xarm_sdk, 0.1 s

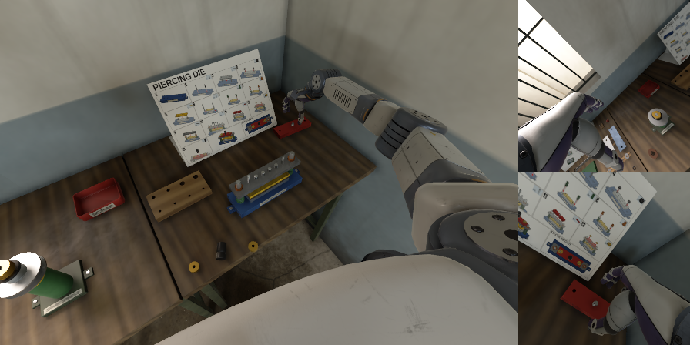R 713 -445 937, 0 2 -100, 99 11 0, 70, tips 15 4 125, 24 89 126, 6 89 125, -10 40 66, -22 39 60. L 358 514 1380, 0 0 -100, -100 0 0, 96, tips 15 12 123, 21 -106 124, 4 -106 125, -13 -107 122, -28 -104 102. Base. Head -24 53. Camera 118 -30 1514, 55 -24 -80, -41 -91 0
right.set_servo_cartesian([713.5, -445.5, 937.1, 180.0, -0.9, 96.6])
right.set_gripper_position(618)
right.move_thumb(15.0, 4.3, 124.5)
right.move_index(24.0, 89.3, 125.6)
right.move_middle(6.1, 89.0, 125.3)
right.move_ring(-10.0, 40.3, 65.8)
right.move_little(-21.5, 38.8, 59.8)
left.set_servo_cartesian([357.6, 514.3, 1379.9, 180.0, 0.1, -90.0])
left.set_gripper_position(850)
left.move_thumb(15.0, 12.0, 123.1)
left.move_index(21.1, -105.7, 124.2)
left.move_middle(4.0, -106.2, 125.3)
left.move_ring(-12.5, -106.9, 121.5)
left.move_little(-28.1, -104.4, 102.2)
base.move(0.0, 0.0, 0.0)
head.move(-24.1, 53.3)

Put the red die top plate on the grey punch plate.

right.set_servo_cartesian([723.3, -456.1, 907.5, 179.9, 0.0, 95.2])
right.set_gripper_position(620)
right.move_thumb(15.6, 3.7, 124.8)
right.move_index(24.0, 89.5, 125.6)
right.move_middle(6.1, 88.5, 125.3)
right.move_ring(-10.0, 40.4, 65.7)
right.move_little(-21.5, 39.0, 59.7)
left.set_servo_cartesian([357.5, 514.5, 1379.8, 180.0, 0.0, -90.0])
